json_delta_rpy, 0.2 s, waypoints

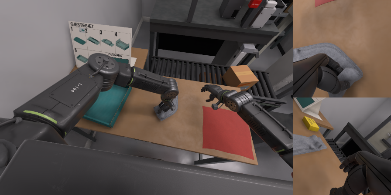R 528 -267 892, 19 7 -98, 91 36 20, 47, tips 13 10 104, 18 69 105, 3 69 106, -11 69 102, -23 71 92. L 415 -27 835, -36 52 -77, -44 64 63, 6, tips 13 -29 105, 17 -48 106, 3 -47 106, -10 -42 102, -23 -43 92. Base. Head 8 59. Camera 121 8 1474, 51 8 -86, 14 -99 0

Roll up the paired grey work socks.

{"right": {"position": {"x": 0.0, "y": 0.2, "z": 0.0}, "thumb": {"thumb_x": 0.0, "thumb_y": -0.5, "thumb_z": 0.1}, "index": {"index_x": -0.2, "index_y": 0.2, "index_z": -0.4}, "middle": {"middle_x": -0.1, "middle_y": -0.7, "middle_z": -0.8}, "ring": {"ring_x": 0.1, "ring_y": -0.4, "ring_z": 0.0}, "little": {"little_x": -0.4, "little_y": -0.2, "little_z": 0.7}}, "left": {"position": {"x": -2.7, "y": -3.2, "z": -2.0}, "rotation": {"roll": 8.4, "pitch": 5.7, "yaw": 1.9}, "grip": 0.00, "thumb": {"thumb_x": 0.0, "thumb_y": -2.7, "thumb_z": -0.4}, "index": {"index_x": -0.1, "index_y": 1.7, "index_z": -0.5}, "middle": {"middle_x": 0.1, "middle_y": 1.0, "middle_z": -0.3}, "ring": {"ring_x": 0.1, "ring_y": 0.4, "ring_z": -0.1}, "little": {"little_x": 0.0, "little_y": 0.2, "little_z": 0.0}}}
